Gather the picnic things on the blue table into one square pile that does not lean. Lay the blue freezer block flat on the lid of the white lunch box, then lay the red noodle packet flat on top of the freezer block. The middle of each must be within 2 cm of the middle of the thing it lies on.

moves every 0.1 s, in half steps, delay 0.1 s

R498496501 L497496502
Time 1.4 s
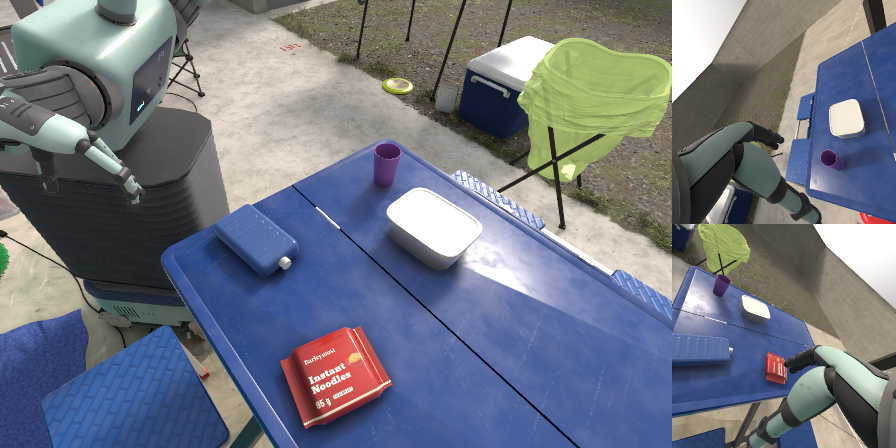C548 R432571325500600500600500491081t513490603i518589604m503590605e346564317 L499548417500600500400500510080t513510603i518411604m503410605e460526490

Rt500499500i500502500
Rt500493497i500508496m500505498
Rt498486492i500515491m500512493
Rt500483488i500519487m500516489
Rt498485489i500518487m500515489
Rt499491492i500511490m500511491
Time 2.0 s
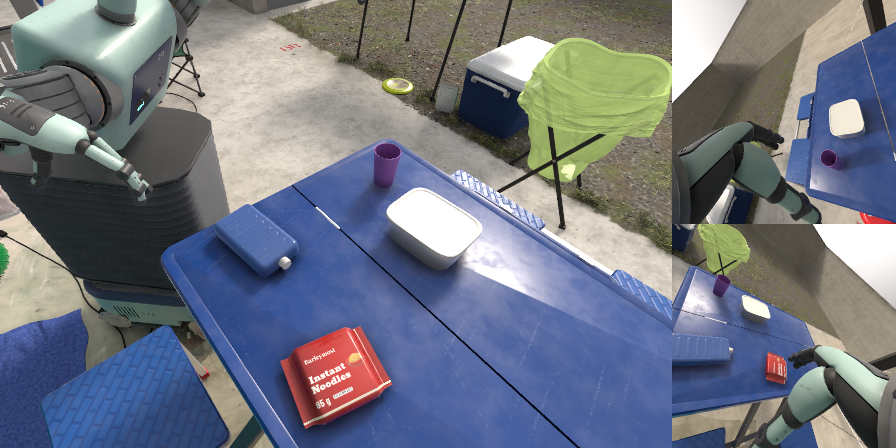C548 R432571325500600500600500491081t512475595i518603597m503602598e346564317 L499548417500600500400500510080t513510603i518411604m503410605e460526490

Rt500495496i500504495
Rt501498498
Rt502499499 L500498503
R497498502t501500499
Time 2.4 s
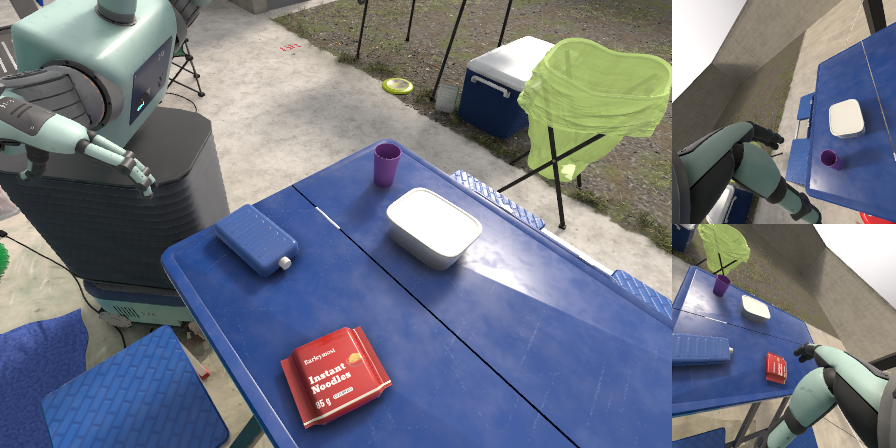C548 R432571325500600500600500491081t512469590i518610590m503610591e346564317 L499548417500600500400500510080t513510603i518411604m503410605e460526490

R497506500
R501520494500498500500e507522492
R501536489501496502500e510538487
R506552488501492502500e512550486
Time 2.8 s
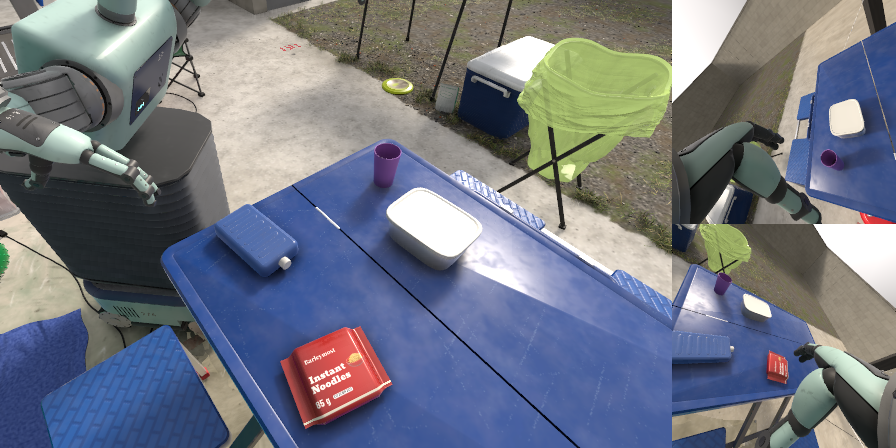C548 R432574324500600500600500492081t513469589i518610590m503610591e346566317 L499548418500600500400500510080t513510603i518411604m503410605e460526490

R509566493501490502500e516560485
R516580500502486503500e525572483
R525588509502480503500e535580483 L497496502
R534592524501474502500e543584484
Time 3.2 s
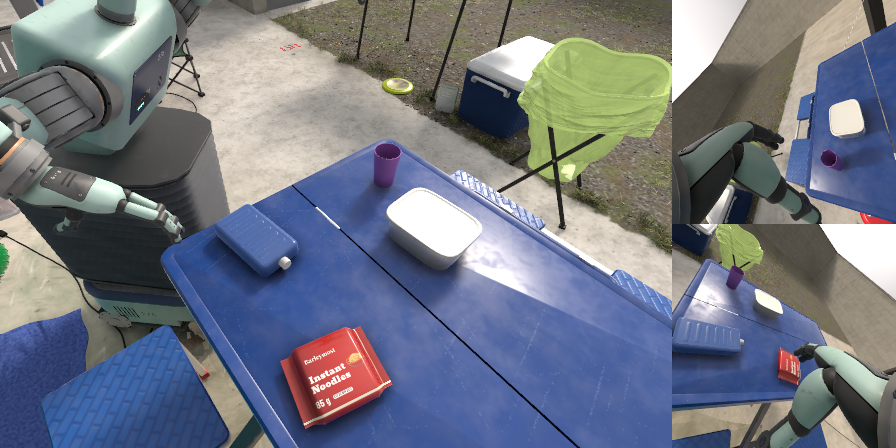C548 R435591323497600502600502501081t513469589i518610590m503610591e348579314 L499548417500600500400500510080t513510603i518411604m503410605e460526490

R544592539500470500500e554586488
R550588557497464500500e567586488
R554580572496460498500e578582492
R556568583496458495500e583574498
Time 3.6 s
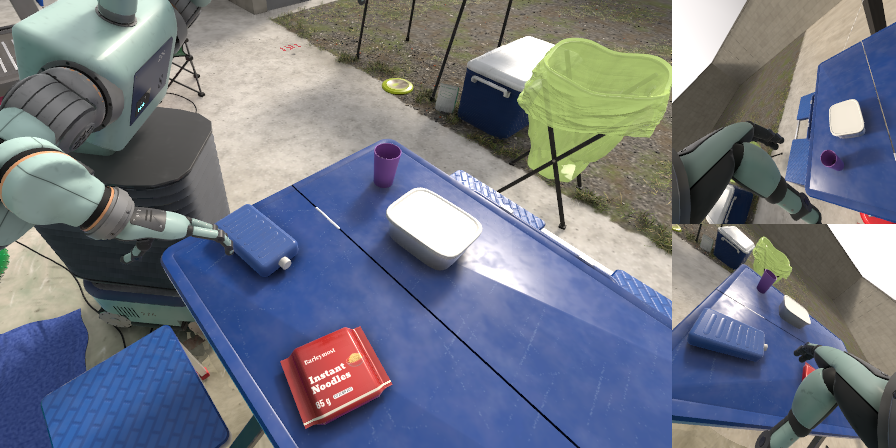C548 R446612332497600501597503526081t513469589i518610590m503610591e359598311 L499548417500600500400500510080t513510603i518411604m503410605e460527490

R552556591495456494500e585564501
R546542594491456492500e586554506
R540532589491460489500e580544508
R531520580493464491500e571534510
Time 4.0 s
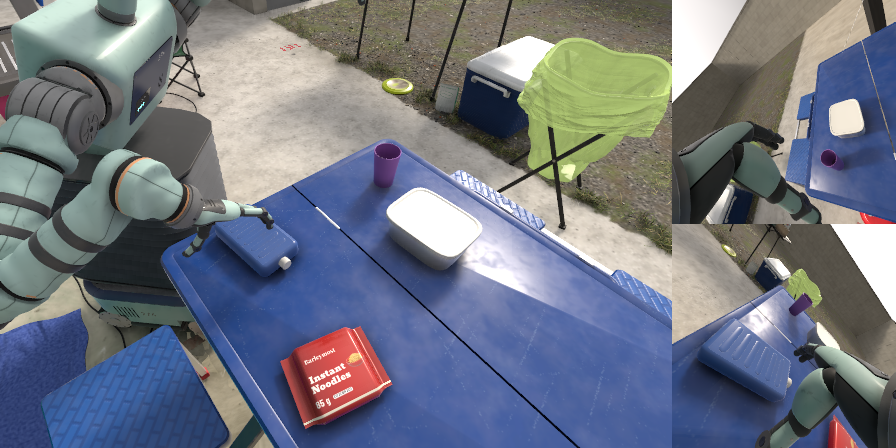C548 R457624351502600495583501555081t513469589i518610590m503610591e378612311 L499548417500600500400500510080t513510603i518411604m503410605e460526490

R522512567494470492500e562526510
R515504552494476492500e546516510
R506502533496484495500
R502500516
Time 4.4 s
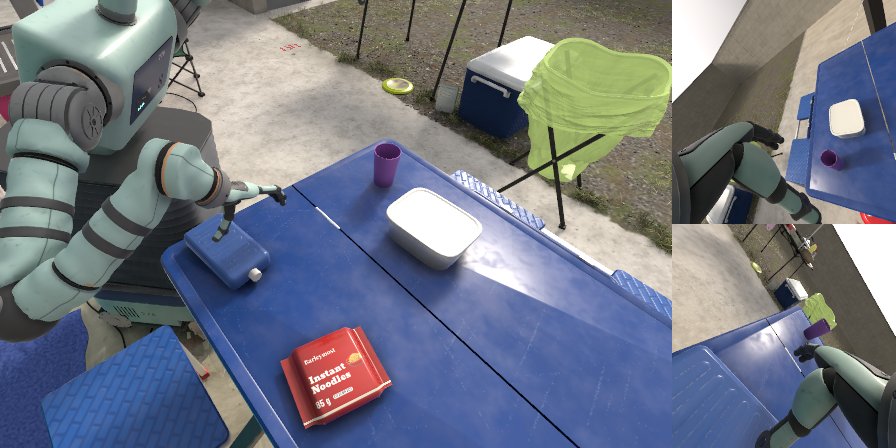C548 R462627364509599490570501571081t513469589i518610590m503610591e391617313 L499548417500600500400500510080t513510603i518411604m503410605e460526490

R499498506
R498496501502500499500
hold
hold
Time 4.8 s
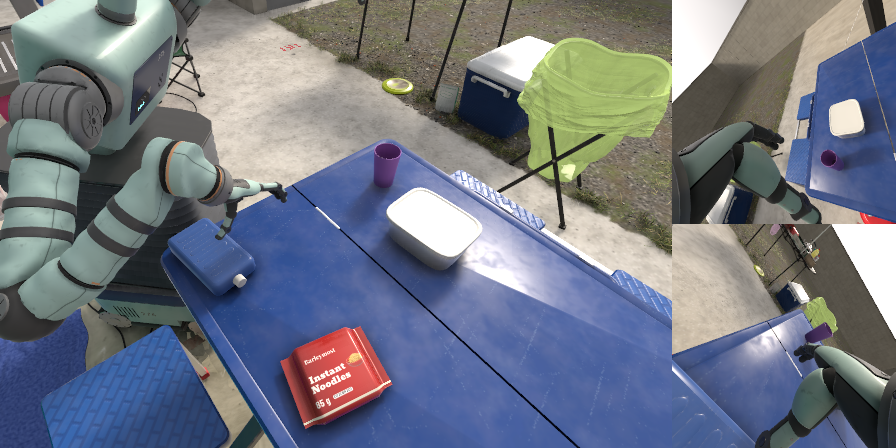C548 R463627365510599491569500573081t513469589i518610590m503610591e392617313 L499548417500600500400500510080t513510603i518411604m503410605e460526490

R486498496501500502500
R472498487502500503500
R455498479505500506500
R445500472507500509500e439510507
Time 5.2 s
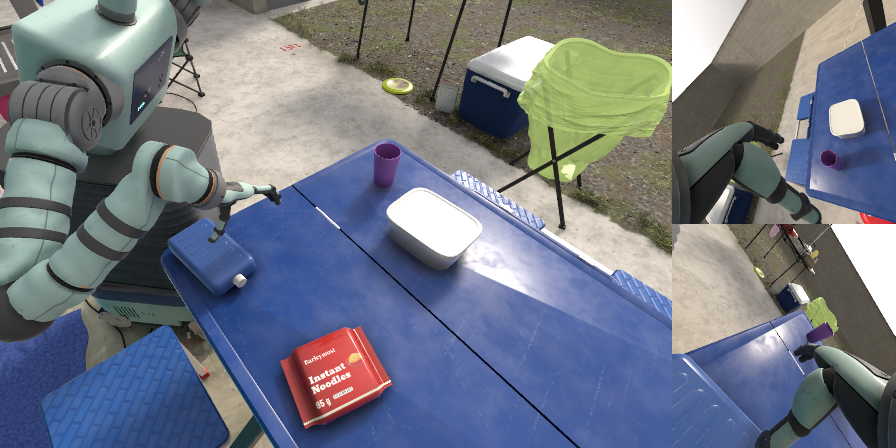C548 R459627363508599492569500573081t513469589i518610590m503610591e388618313 L499548417500600500400500510080t513510603i518411604m503410605e460526490

R434506465510498510500
R431516465509498511500
R449532474506500508500
R472542487
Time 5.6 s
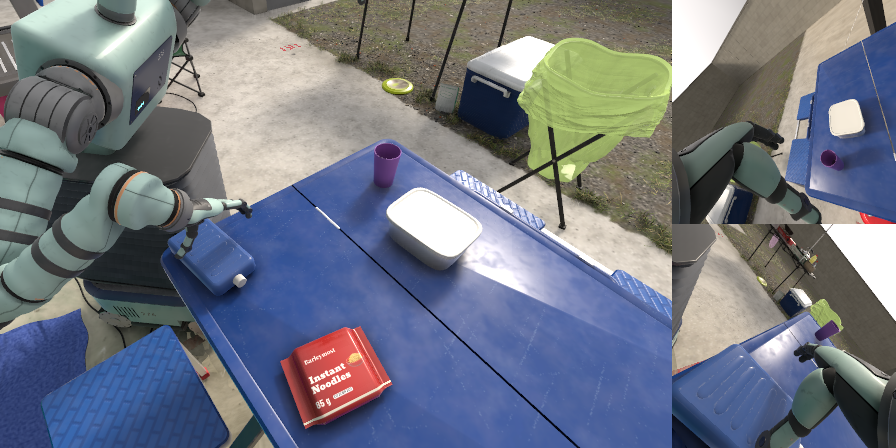C548 R445631356502600499568499573081t513469589i518610590m503610591e371620317 L499548417500600500400500510080t513510603i518411604m503410605e460526490

R489538496500500503500e484532525
R496526501
R498512501
R498502501
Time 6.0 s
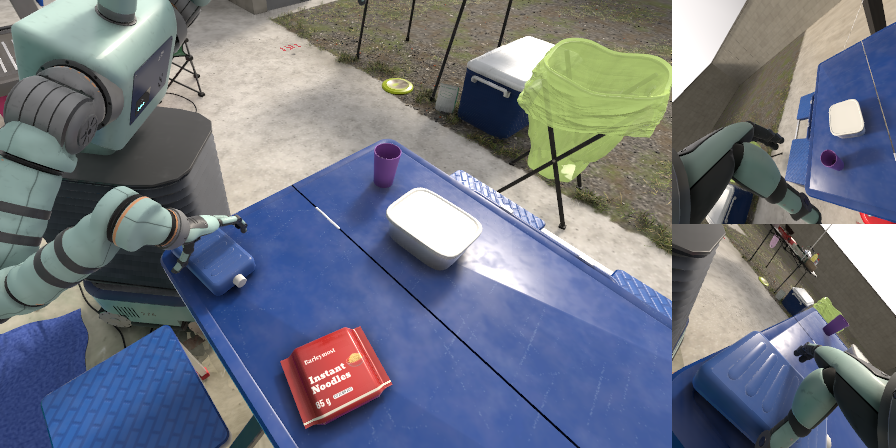C548 R443638355500600500568500573081t513469589i518610590m503610591e365626322 L499548417500600500400500510080t513510603i518411604m503410605e460526490

hold
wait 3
R498494501
R497492502
hold
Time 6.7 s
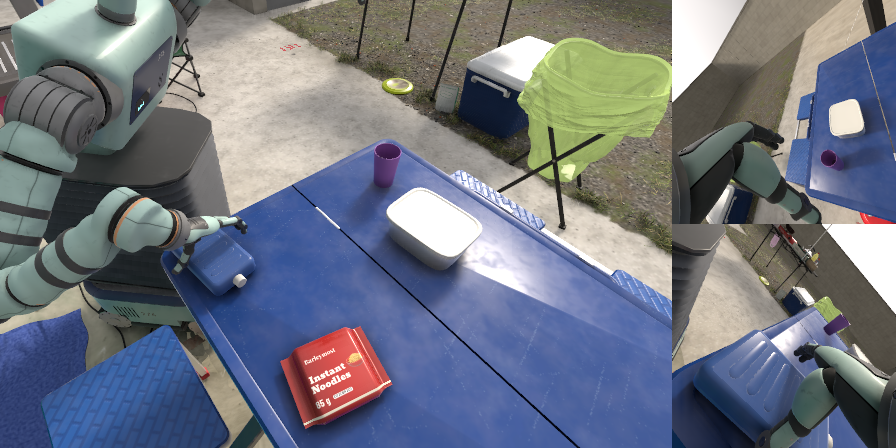C548 R443639355500600500568500573081t513469589i518610590m503610591e365626323 L499548417500600500400500510080t513510603i518411604m503410605e460526490

hold
hold
Rt500505506i500495505m500495505
Rt500510509i500489509m500489509
Rt500511509i500488509m500488509
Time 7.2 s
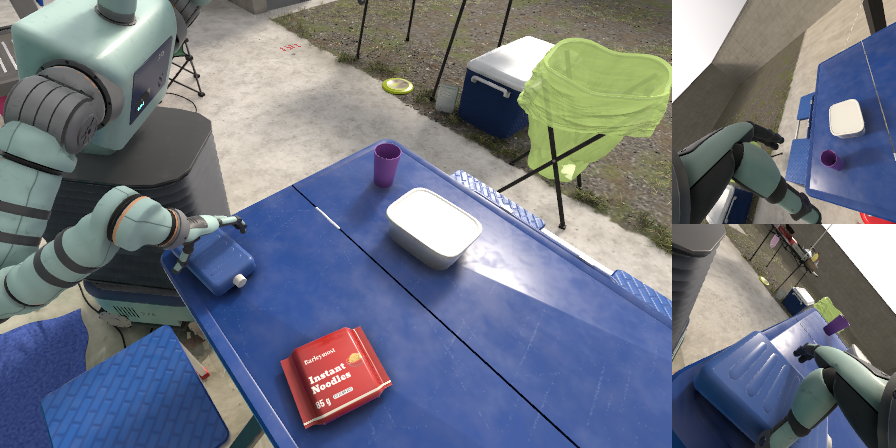C548 R443638355500600500568500573081t513471592i518608592m503608593e365626322 L499548417500600500400500510080t513510603i518411604m503410605e460526490

Rt500509506i500487509m500487509
Ri500487508m500487507
Rt500495497i500487506m500488505
Rt500490492i500485504m500487502
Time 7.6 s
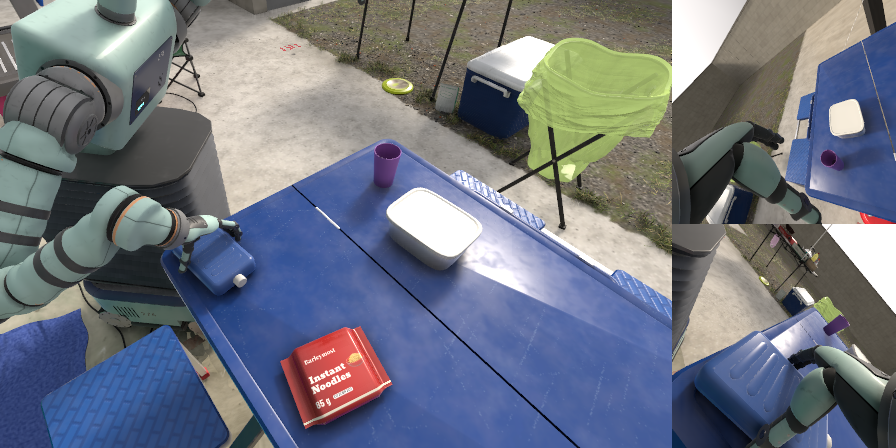C548 R443638355500600500568500573081t513481599i518593603m503593604e365626322 L499548417500600500400500510080t513510603i518411604m503410605e460526490

Ri500499500m500489501
Ri500504499m500488500
Rt500507504i500494501m500500501
Rt500515509i500484503m500498501
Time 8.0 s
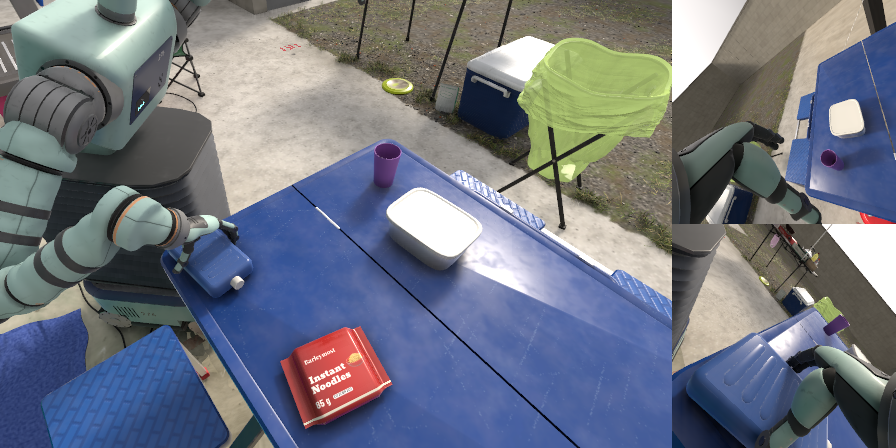C548 R443638355500600500568500573081t513471591i518590604m503581605e365626322 L499548417500600500400500510080t513510603i518411604m503410605e460526490

Rt501519510i499480503m500498500
R498490501t500513506i500491501m500498500
R498476501t500514505i500482499m500488499
R505460503t498516505i500478499m500486499
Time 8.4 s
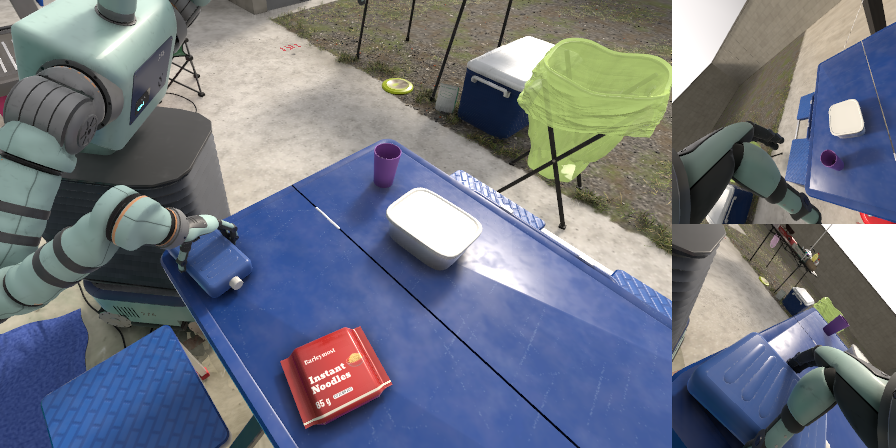C548 R443637355500600500568500573081t514482599i518582606m503582606e365626322 L499548417500600500400500510080t513510603i518411604m503410605e460526490

R517446505t498516505m500485499
R536436507t498519505m500488499e564458459
R560438511t498519505i499478499m500487499
R580446513
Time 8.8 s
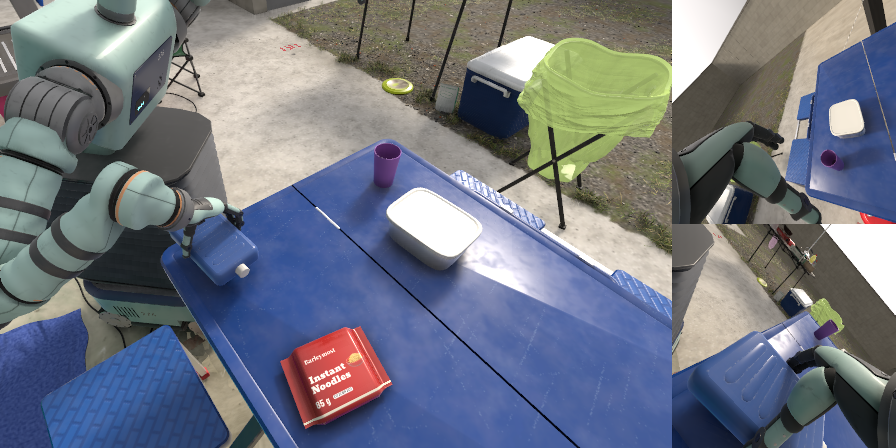C548 R449626356500600500568500573081t514482600i518581605m503581605e373618315 L499548417500600500400500510080t513510603i518411604m503410605e460526490

R591456515500502500500t497518504i499476499m500484499
R595462517e605462488
R598468517500502497500
R599474518500502497500t496517504m501484499
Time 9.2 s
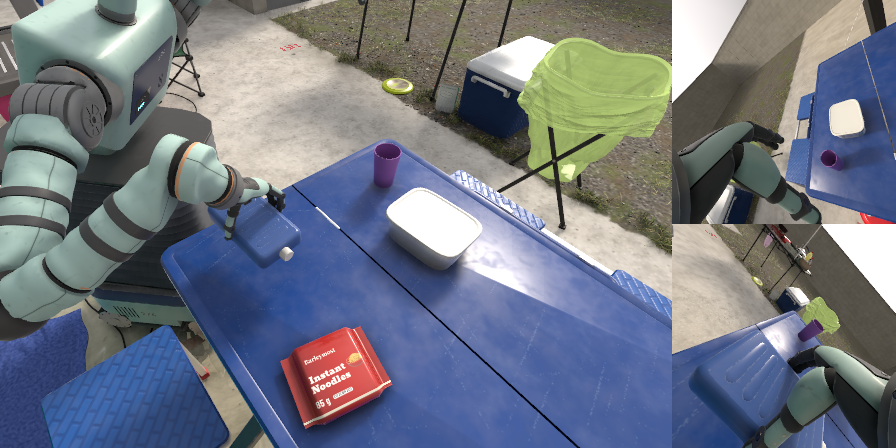C548 R469618359499600500569501573081t514482600i518581605m503581605e395606309 L499548417500600500400500510080t513510603i518411604m503410605e460526490

R601478517500504497500e600488520
R601480517t496516504i500476500e602502532
R602484519e601506540
R601486522t496515503e597506548
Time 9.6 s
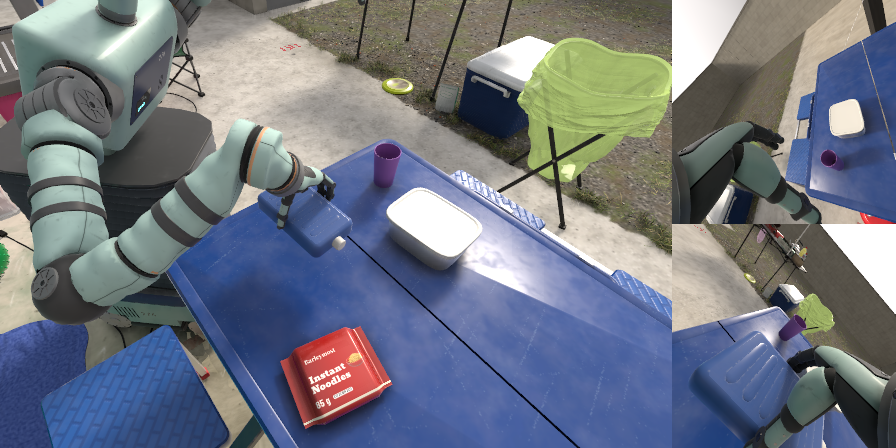C548 R492615362499600501570500571081t513482600i518581605m504581605e416602313 L499548417500600500400500510080t513510603i518411604m503410605e460526490

R601488522498502497500i499474499e593506556
R600490520
R600492520500502497500i499476500
R601496522500502497500
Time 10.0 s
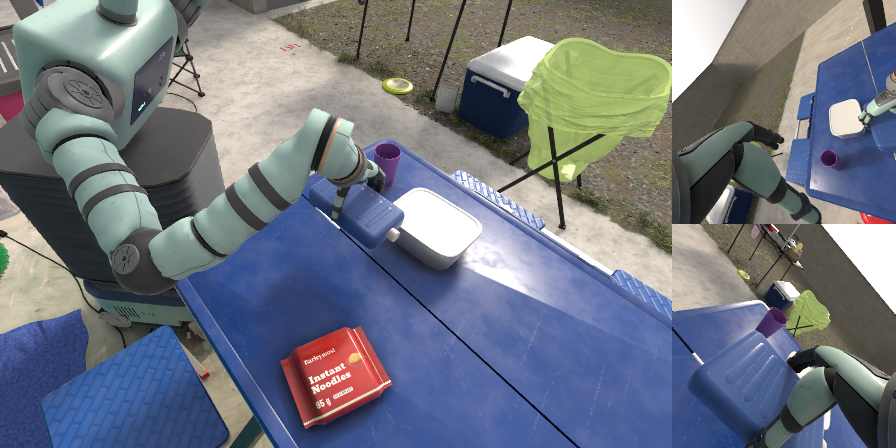C548 R514613366499600500571500570081t512482600i518581605m504582606e436602323 L499548417500600500400500510080t513510603i518411604m503410605e460526490

R603498520
R597502520498502497500t498515503i499474499
R590504520
R579508519
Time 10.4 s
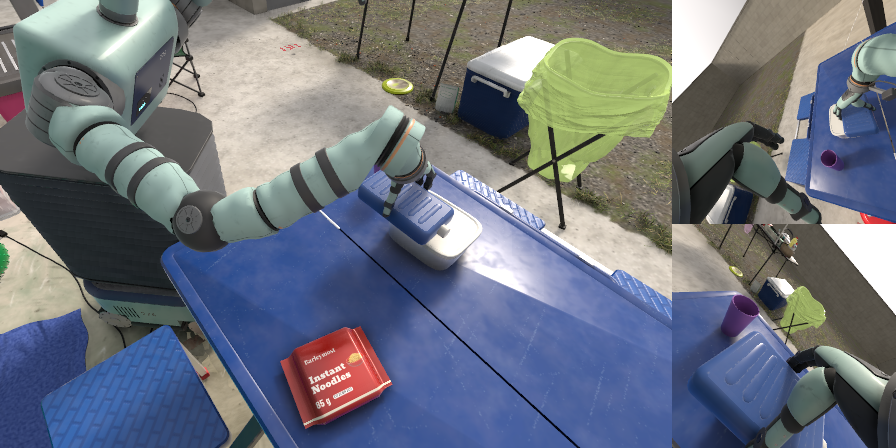C548 R537614369499600501572500569081t512482600i518581605m504582606e453598339 L499548417500600500400500510080t513510603i518411604m503410605e460526490

R564512516
R542514515
R522516511t499515503i499475499
R506516508
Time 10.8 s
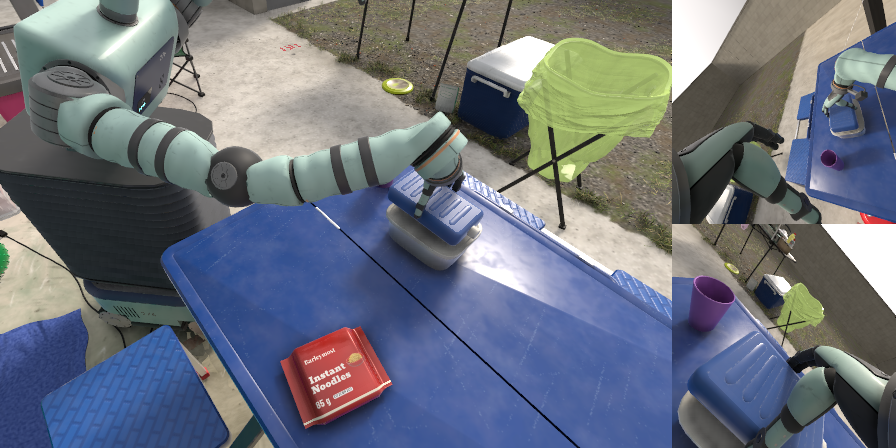C548 R550618371500600501572500569081t512482600i518581605m504582606e462590354 L499548417500600500400500510080t513510603i518411604m503410605e460526490

R498512504499500498500
R495508504
R494506505
R494502505
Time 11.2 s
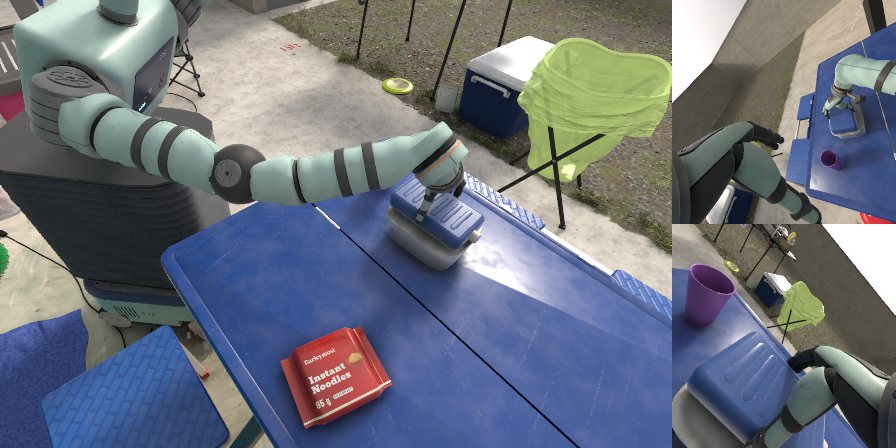C548 R551622372500600500572500569081t513482600i518581605m504582606e463590356 L499548417500600500400500510080t513510603i518411604m503410605e460526490

hold
hold
R494498502t499508502i499487501m500492500
R494496502t501500500i500500501m500500501
R494494502t500499499i500501500m500501500
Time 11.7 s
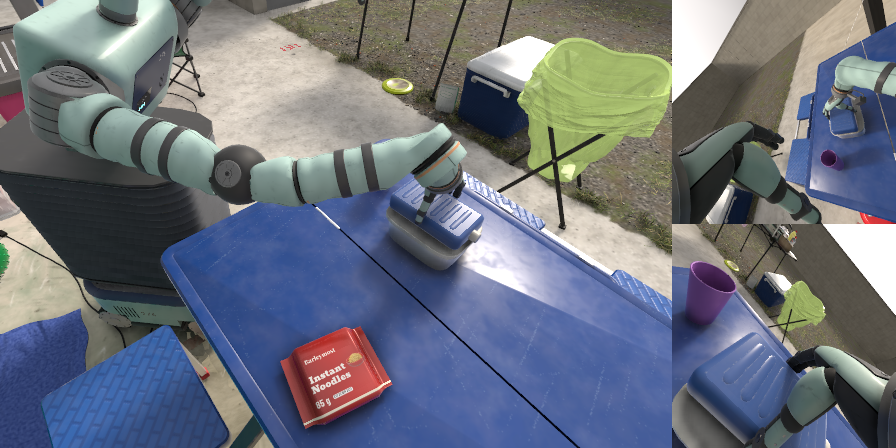C548 R551622372500600500572500569081t513482600i518581605m504582605e463590356 L499548417500600500400500510080t513510603i518411604m503410605e460526490

R494492502t500498499i500501500m500501500
Rt500498499i500501500m500502500
R494488502t500498499i500502500m500503500
R494476502t500494496i500511497m500513496
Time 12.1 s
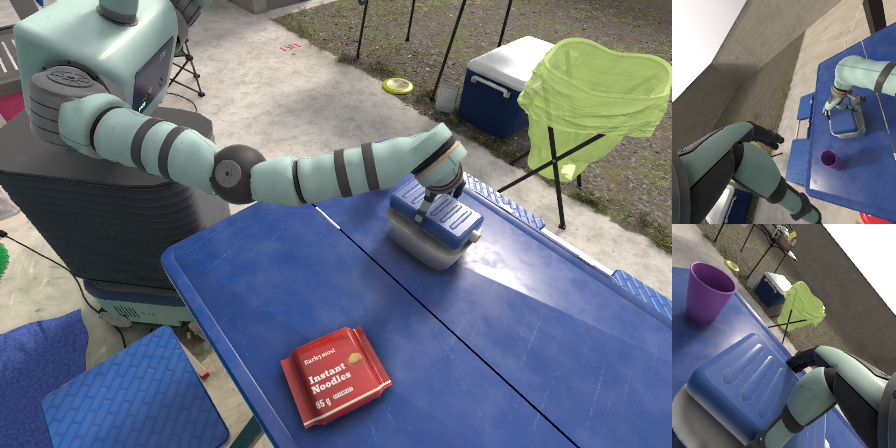C548 R551622372500600500572500569081t514479598i518584605m504584606e463590356 L499548417500600500400500510080t513510603i518411604m503410605e460526490

R492462499t497491493i500519491m500518492
R483450485500504500500t499491491i500522487m500520488
R471446467499512498500i499517487m500516488
R461460454498524497500
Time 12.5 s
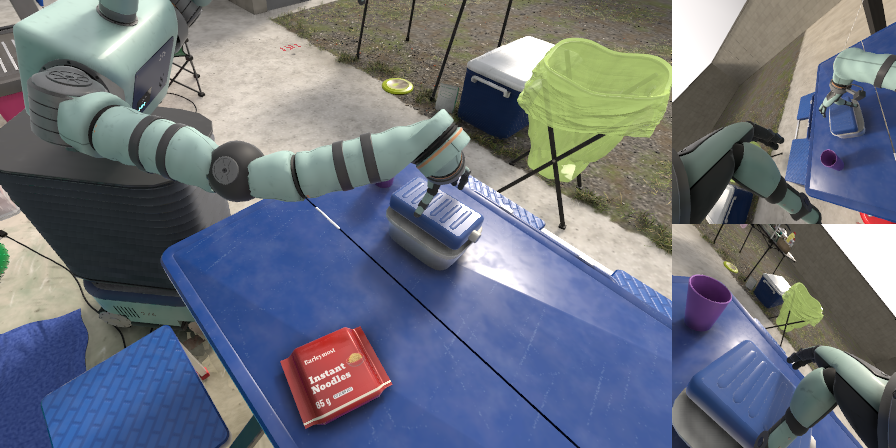C548 R549615370500600500573500568081t512471593i518600598m504600599e463588354 L499548418500600500400500510080t513510603i518411604m503410605e460526490

R458476447496532498500m500506496
R459486448496536498500
R464490455496538498500
R465492456496538498500
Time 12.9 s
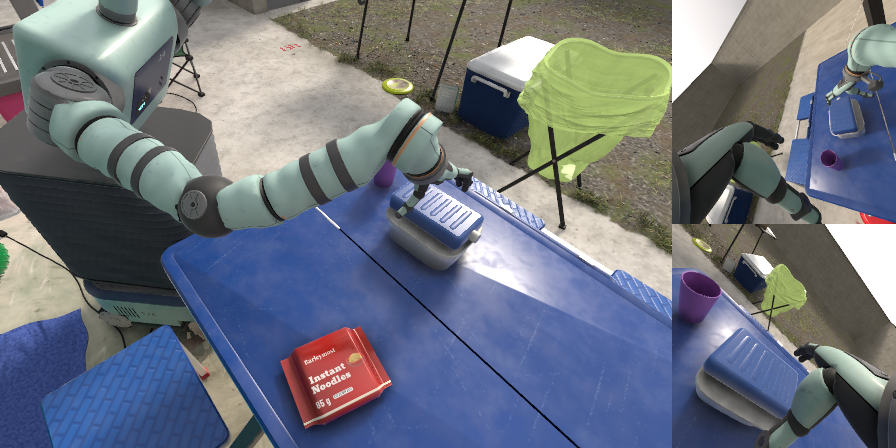C548 R541610359502600497587500550081t513469589i517610589m504611591e454593340 L499548417500600500400500510080t513510603i518411604m503410605e460526490

R465492456494538499500
R465494456494538499500
R466496458494538499500
R466496458496538501500
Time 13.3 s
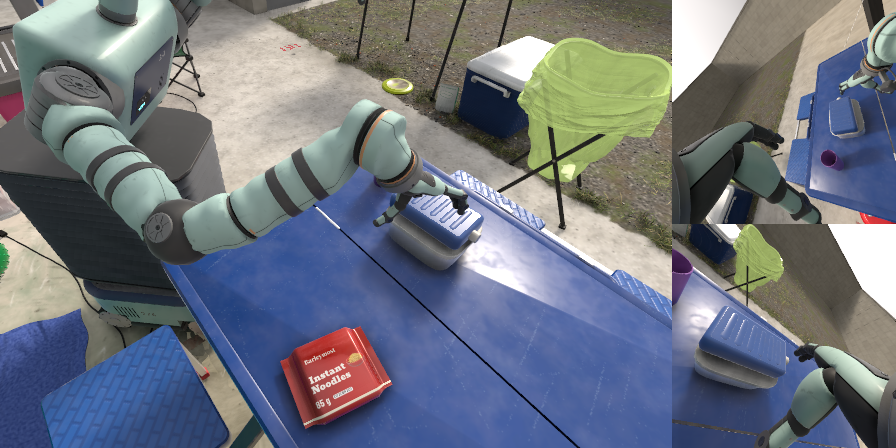C548 R534609349502600493597500523081t513469589i517610589m504611591e446595330 L499548417500600500400500510080t513510603i518411604m503410605e460526490

R467496455496538501500
R467498455494538499500
R466500458493538501500
R466500458494538502500
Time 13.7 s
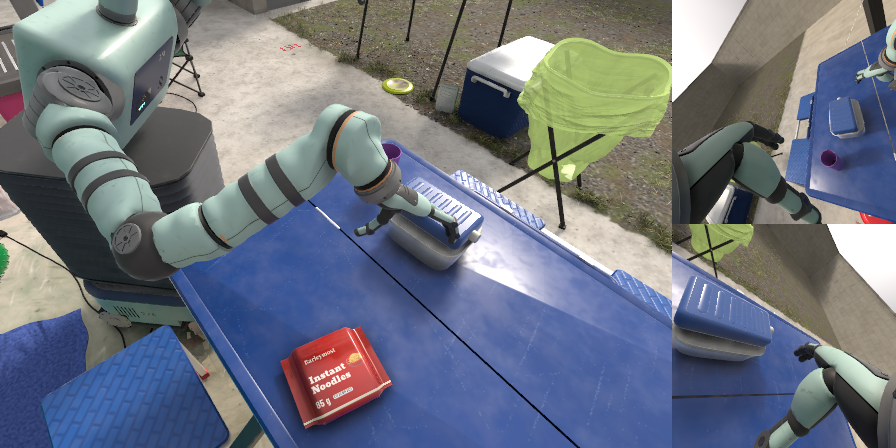C548 R527609338500599489600499494081t513469589i517610589m504611591e439594323 L499548417500600500400500510080t513510603i518411604m503410605e460526490

R468500456494538502500
R468500456494538502500
R468504456495538504500
R468506456495538504500
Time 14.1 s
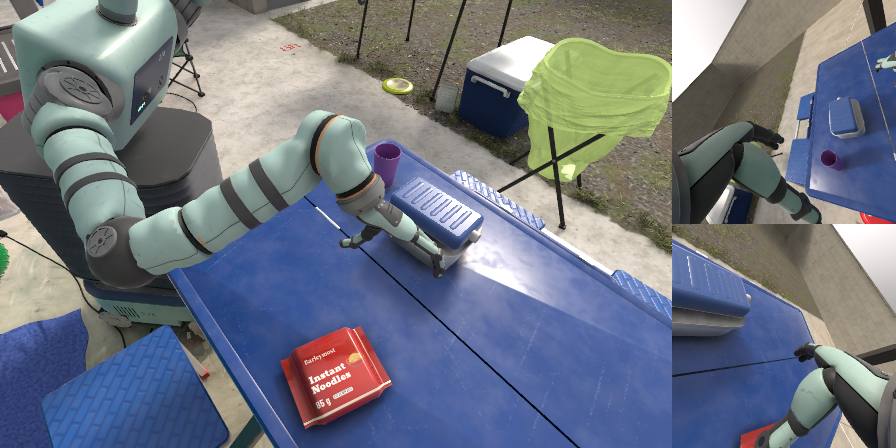C548 R520610328495599485594500465081t513469589i517610589m504611591e434591319 L499548417500600500400500510080t513510603i518411604m503410605e460526490

R468504456494538502500
R468506456494538502500
R468508456495538504500
R469510458495538504500
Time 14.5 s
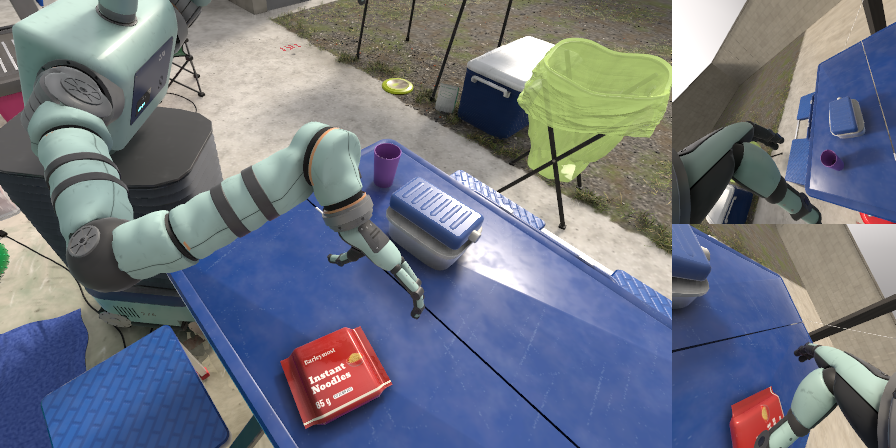C548 R514612318489598485580500440081t513469589i517610589m504611591e431589317 L499548417500600500400500510080t513510603i518411604m503410605e460526490

R469514458495538504500
R469516458497536505500
R469522458497536505500
R469530461498532504500
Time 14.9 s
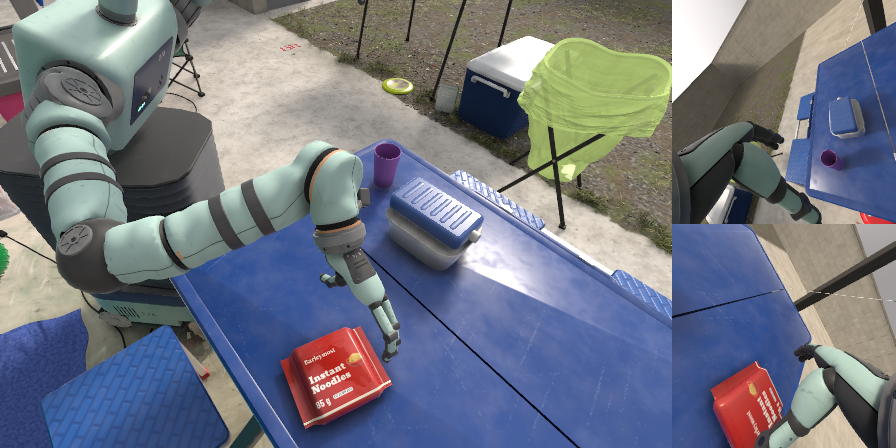C548 R507616308481597486559500420081t513469589i517610589m504611591e429589316 L499548417500600500400500510080t513510603i518411604m503410605e460526490

R473538466497524502500
R481536477497514502500
R490526490498506501500
R494514499500502500500
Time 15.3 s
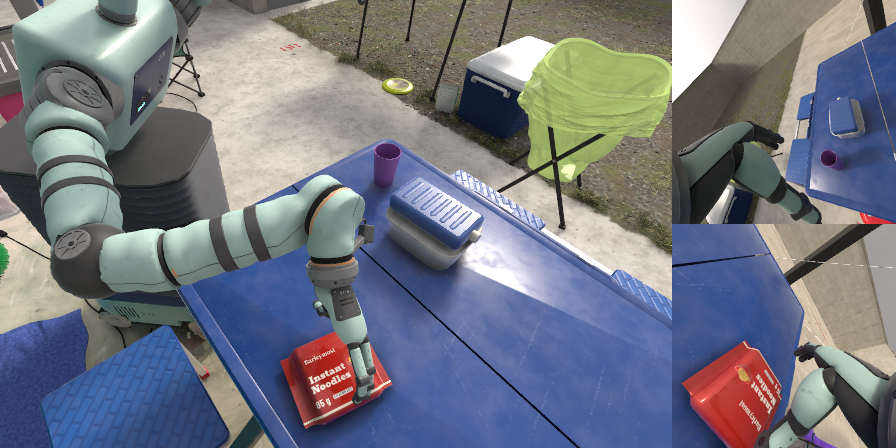C548 R502625300477597489543500410081t513469589i517610589m504611591e427590315 L499548417500600500400500510080t513510603i518411604m503410605e460526490

hold
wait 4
R498494504
hold
hold
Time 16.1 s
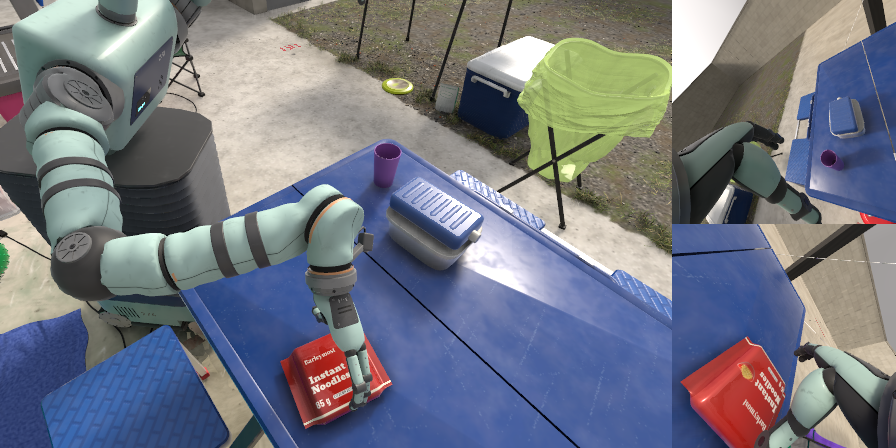C548 R501627300476597489543500410081t513469589i517610589m504611591e427591315 L499548417500600500400500510080t513510603i518411604m503410605e460526490

hold
R498504501
R499514498
R500526497
R502534499
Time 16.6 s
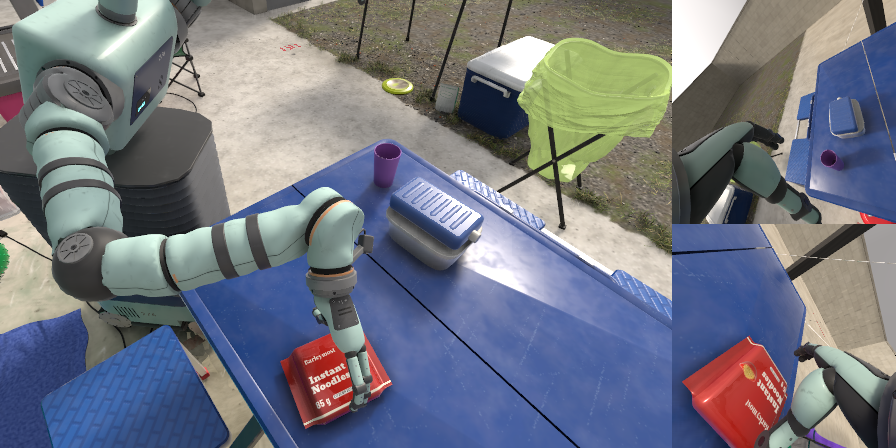C548 R501629300476597489543500409081t513469589i517610589m504611591e427592315 L499548417500600500400500510080t513510603i518411604m503410605e460526490

R500536500
R498532501
R497524502
R497516502
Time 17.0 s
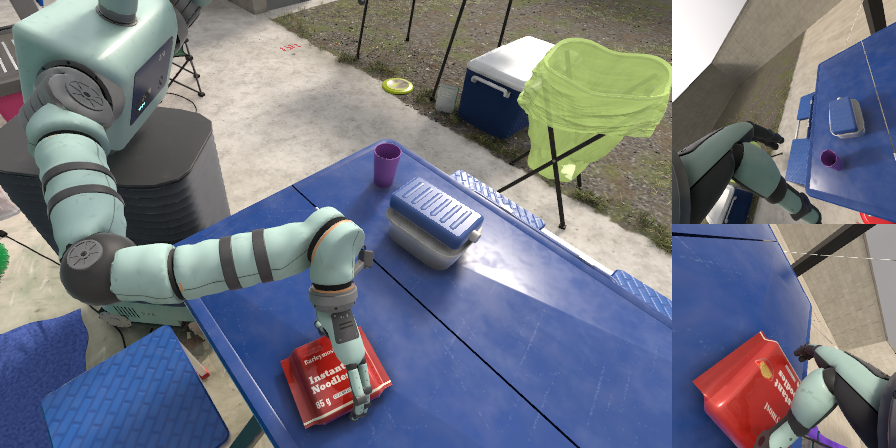C548 R502637299476597489542500409081t513469589i517610589m504611591e427596316 L499548417500600500400500510080t513510603i518411604m503410605e460526490

hold
R498498501
hold
hold
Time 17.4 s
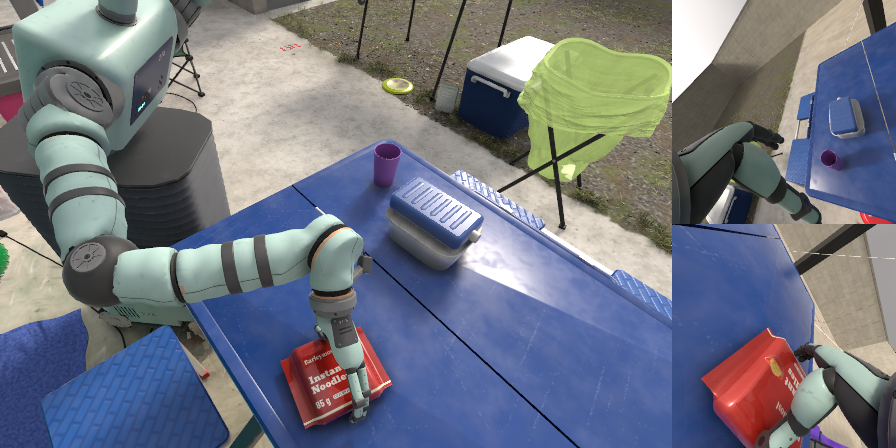C548 R502640299476597489543500410081t513469589i517610589m504611591e427597316 L499548417500600500400500510080t513510603i518411604m503410605e460526490

Rt500502503i500497503m500496503
Rt500508507i500492507m500490507
Rt500512509i500489509m500487509
Rt500510508i500488509m500487509
Rt500507505i500487508m500488508
Rt500505503i500487507m500488506
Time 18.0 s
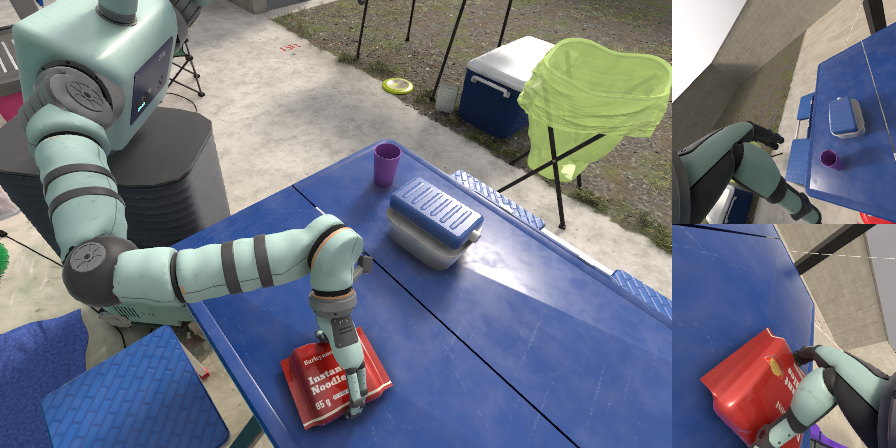C548 R502640299476597489543500410081t513478596i517601598m504600600e427597316 L499548417500600500400500510080t513510603i518411604m503410605e460526490

Rt500505502i500486505m500487503
Rt500507503i500487503m500487501
Rt500509504i501490502m500489500
Rt500509504i501492501m500494500
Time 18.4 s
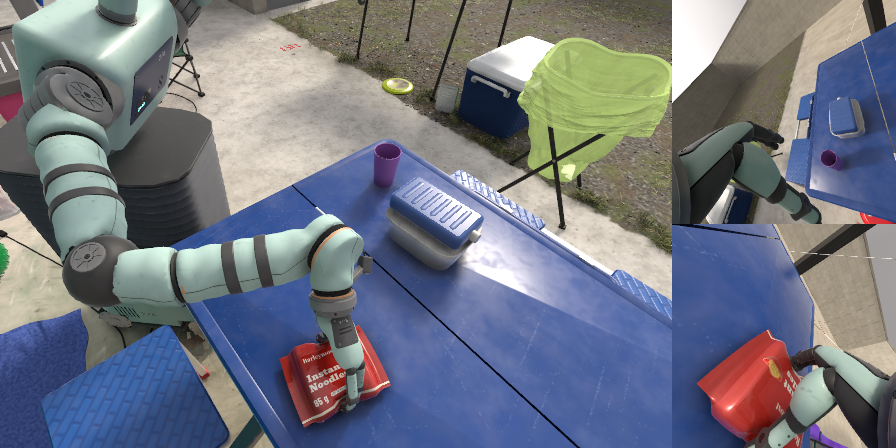C548 R502640299476597489543500410081t513483600i517587604m504586605e427597316 L499548417500600500400500510080t513510603i518411604m503410605e460526490

Rt500510504i501493501m500494501
Rt500512503i500494501
Rt500512502
Rt500505501m499500500
